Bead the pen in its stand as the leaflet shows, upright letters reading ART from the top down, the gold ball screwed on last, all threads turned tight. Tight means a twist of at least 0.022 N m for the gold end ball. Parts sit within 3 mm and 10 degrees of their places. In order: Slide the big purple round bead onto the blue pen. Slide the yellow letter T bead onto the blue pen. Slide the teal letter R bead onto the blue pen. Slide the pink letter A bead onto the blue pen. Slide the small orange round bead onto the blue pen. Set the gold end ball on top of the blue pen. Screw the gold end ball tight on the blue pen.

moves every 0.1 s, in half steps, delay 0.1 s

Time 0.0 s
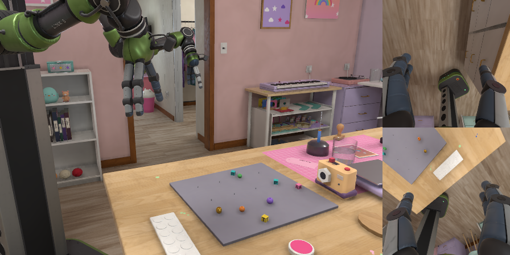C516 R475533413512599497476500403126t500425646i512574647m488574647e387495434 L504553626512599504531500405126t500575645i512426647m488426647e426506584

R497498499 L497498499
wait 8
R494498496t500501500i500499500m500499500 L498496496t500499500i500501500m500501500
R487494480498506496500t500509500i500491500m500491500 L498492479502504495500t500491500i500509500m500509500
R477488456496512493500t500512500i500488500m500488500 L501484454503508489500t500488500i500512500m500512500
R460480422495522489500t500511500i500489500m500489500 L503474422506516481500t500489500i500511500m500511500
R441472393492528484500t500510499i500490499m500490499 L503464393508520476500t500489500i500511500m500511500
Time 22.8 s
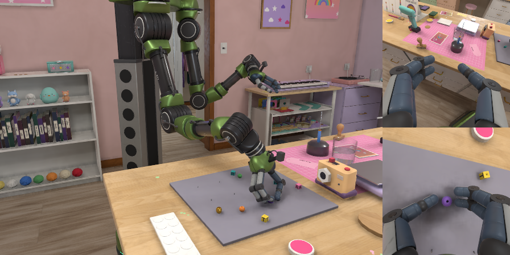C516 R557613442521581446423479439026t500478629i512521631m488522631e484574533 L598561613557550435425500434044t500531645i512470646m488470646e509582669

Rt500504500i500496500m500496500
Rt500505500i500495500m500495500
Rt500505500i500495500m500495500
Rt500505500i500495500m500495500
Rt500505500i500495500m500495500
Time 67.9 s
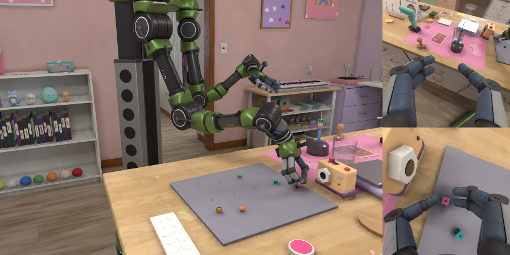C516 R585611463523581447430476433022t500480630i512519631m488519631e494572537 L598561614557550435425500434044t500531645i512470646m488470646e509582669

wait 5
R499498503
hold
hold
Rt500505500i500495500m500495500
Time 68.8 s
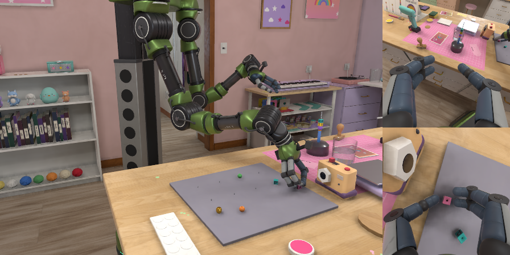C516 R585612464523581447430476432023t500480630i512519631m488519631e494572538 L598561614557550435425500434044t500531645i512470646m488470646e509582669

hold
Rt500505500i500495500m500495500
Rt500505500i500495500m500495500
Rt500505500i500495500m500495500
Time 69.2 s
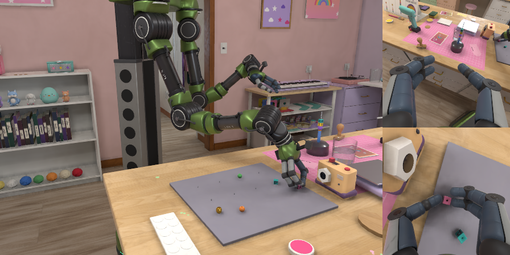C516 R585612464523581447430476432013t500485630i512514631m488515631e494572538 L598561614557550435425500434044t500531645i512470646m488470646e509582669

Rt500505500i500495500m500495500
Rt500500499i500495500m500500499
Rt500499499i500495500
Ri500495500
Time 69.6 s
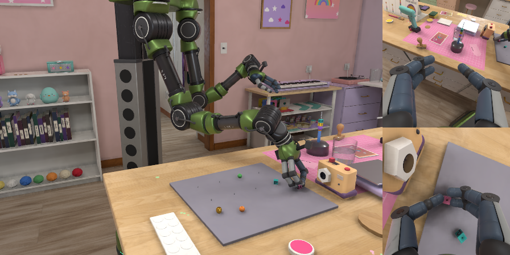C516 R585612464523581447430476432007t500487630i512508631m488513632e494572538 L598561614557550435425500434044t500531645i512470646m488470646e509582669

Rt500504499i500500499m500497499
Rt500506498i500500499m500495499
hold
Ri500500499m500495498
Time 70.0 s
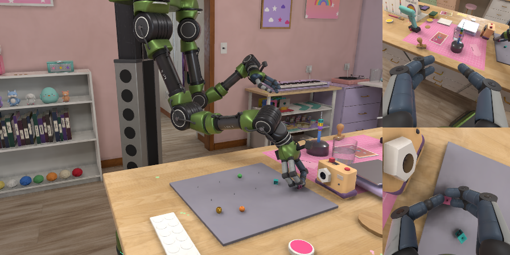C516 R585612464523581447430476432004t500489629i512506630m488513631e494572538 L598561614557550435425500434044t500531645i512470646m488470646e509582669

Ri500499499m500494497
R499486503
R499466503
R506442515
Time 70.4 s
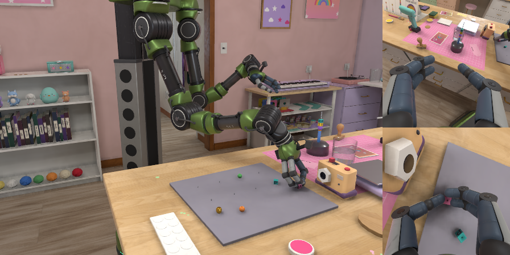C516 R585611464523581447430476432003t500489629i512506629m488513632e494572538 L598561614557550435425500434044t500531645i512470646m488470646e509582669

R515422537
R529414569
R542420600
R553430621499502503500
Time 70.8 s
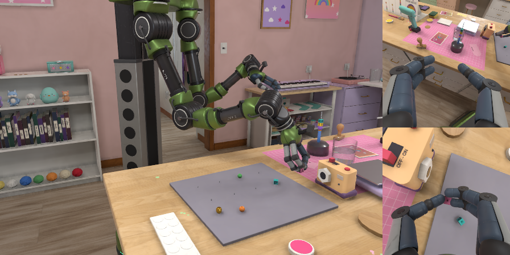C516 R588599471524581447430476432003t500489629i512506629m488513632e495572539 L598561613557550435425500434044t500531645i512470646m488470646e509582669

R558436634
R559438636
R560440638
R559440636
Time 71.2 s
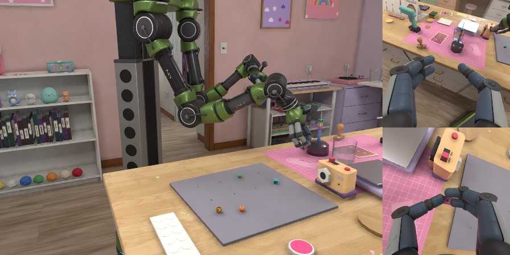C516 R598589493522581446430475433003t500489629i512506629m488513632e500572545 L598561614557550435425500434044t500531645i512470646m488470646e509582669

R560440638501500502500
R560440638
R560440638499502503500
R559440636
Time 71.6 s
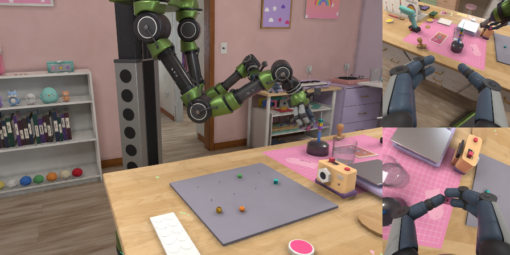C516 R608579516521582446430474433003t500489629i512506629m488513632e508569552 L598561614557550435425500434044t500531645i512470646m488470646e509582669

R562438634499502503500
R564444624498502505500
R563458614497504508500
R555476593496504509500
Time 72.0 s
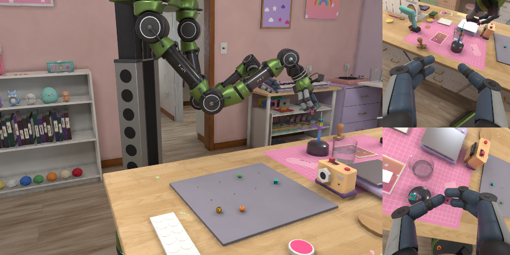C516 R619569538518581445430471435003t500489629i512506629m488513632e520562561 L598561614557550435425500434044t500531645i512470646m488470646e509582669

R543492570496504506500
R526498543
R513500520
R503500505500500500500
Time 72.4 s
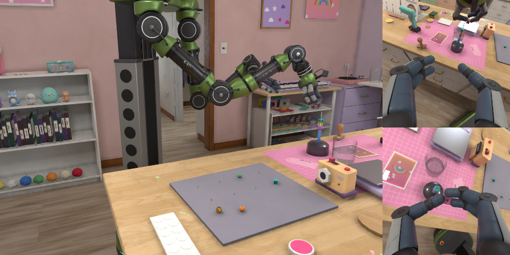C516 R626568549514581443430467437003t500489629i512506629m488513632e528555568 L598561614557550435425500434044t500531645i512470646m488470646e509582669

hold
hold
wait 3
Rt500503499m500493496
R496498497
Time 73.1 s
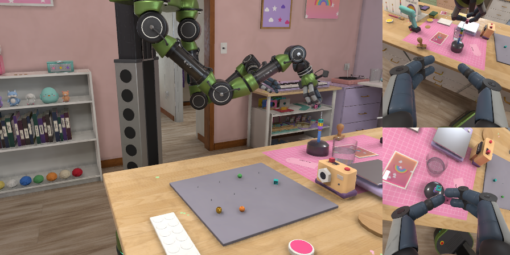C516 R627568550514581443430467437003t500489629i512506629m488513632e529554568 L598561614557550435425500434044t500531645i512470646m488470646e509582669

hold
hold
hold
hold
R501500497
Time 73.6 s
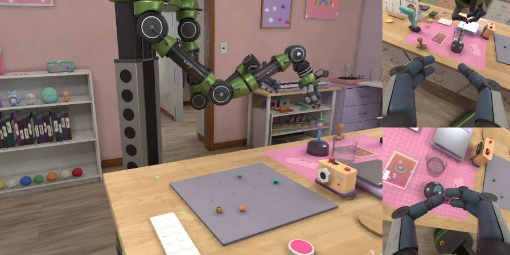C516 R626568549514581443430467437003t500489629i512506629m488513631e529554568 L598561614557550435425500434044t500531645i512470646m488470646e509582669

R505500493
R509500491
R509500491
R509500491
R508500489
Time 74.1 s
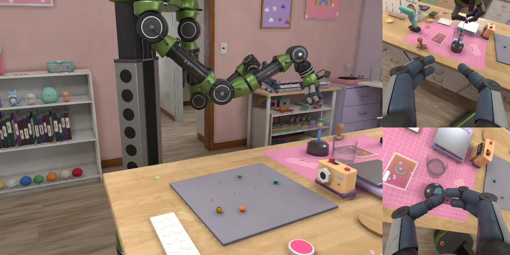C516 R628568548514581443430467437003t500489629i512506629m488513631e529554567 L598561614557550435425500434044t500531645i512470646m488470646e509582669

R508500489
R509500491
R509500491
R507500492
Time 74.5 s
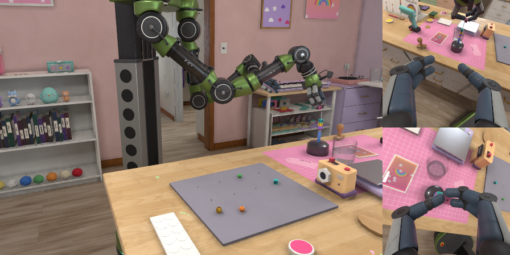C516 R630568547514581443430467437003t500489629i512506629m488513631e531552567 L598561614557550435425500434044t500531645i512470646m488470646e509582669

R507502492
R507502492
R505506493
R502508495
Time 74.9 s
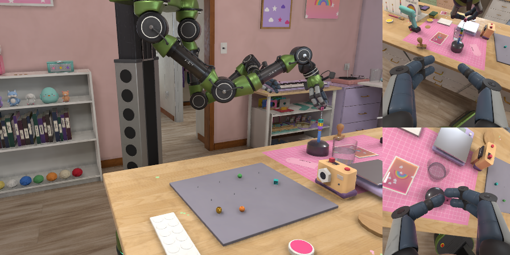C516 R632569545514581443430467437003t500489629i512506629m488513631e532551566 L598561614557550435425500434044t500531645i512470646m488470646e509582669

R499512498
R497512499
R497512499
R497512499
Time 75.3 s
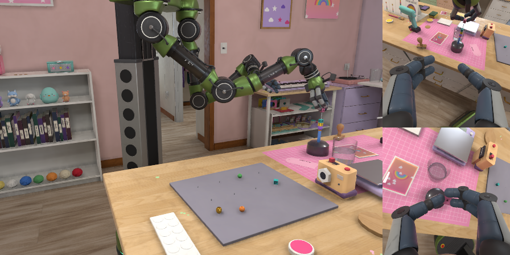C516 R632571545514581443430467437003t500489629i512506629m488513631e531551566 L598561614557550435425500434044t500531645i512470646m488470646e509582669

R497514499
R497514499
R497512499
R497512499
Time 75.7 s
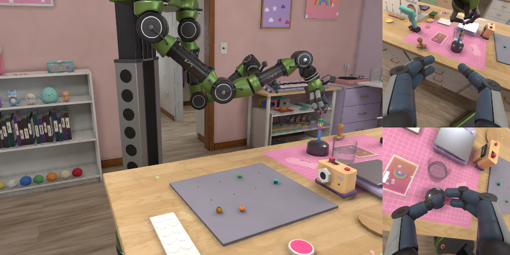C516 R632573545514581443430467437003t500489629i512506629m488513631e531552566 L598561614557550435425500434044t500531645i512470646m488470646e509582669

R497512499
R497514499
R498514501
R498514501
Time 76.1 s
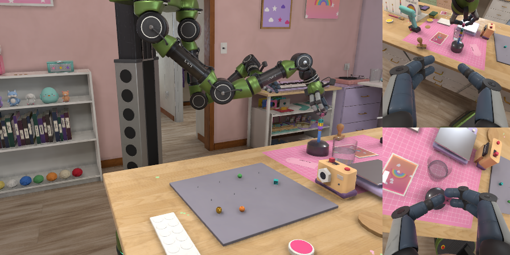C516 R632576545514581443430467437003t500489629i512506629m488513631e530553566 L598561614557550435425500434044t500531645i512470646m488470646e509582669

R498512501
R497510499
R497506499
hold
